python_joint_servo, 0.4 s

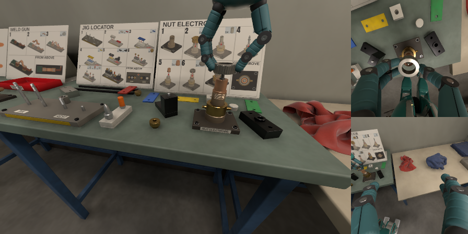R joints 11 88 65 142 -75 93 -45, 289 -308 374, 79 18 -59, 23 -97 2, 126, tips 0 -75 146, 12 74 147, -12 74 147. L joints 89 52 -61 99 -86 99 -18, 458 134 147, 0 0 -100, 11 -99 0, 35, tips 0 26 145, 12 -26 146, -12 -26 147. Torso joints 483. Base. Head 37 31. Camera 180 54 182, 68 52 -52, 61 -80 0
right.servo_j([0.191, 1.541, 1.135, 2.485, -1.307, 1.631, -0.781])
right.gripper.move(0.126)
right.move_thumb(0.000, -0.075, 0.146)
right.move_index(0.012, 0.074, 0.147)
right.move_middle(-0.012, 0.074, 0.147)
left.servo_j([1.552, 0.910, -1.068, 1.733, -1.503, 1.728, -0.306])
left.gripper.move(0.035)
left.move_thumb(0.000, 0.026, 0.145)
left.move_index(0.012, -0.026, 0.146)
left.move_middle(-0.012, -0.026, 0.147)
torso.move(0.483)
base.move(0.000, 0.000, 0.000)
head.move(0.650, 0.550)

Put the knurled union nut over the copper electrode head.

left.servo_j([1.540, 0.912, -1.072, 1.739, -1.512, 1.717, -0.308])
left.gripper.move(0.020)
left.move_thumb(0.000, 0.010, 0.140)
left.move_index(0.012, -0.013, 0.143)
left.move_middle(-0.012, -0.012, 0.143)
head.move(0.647, 0.548)
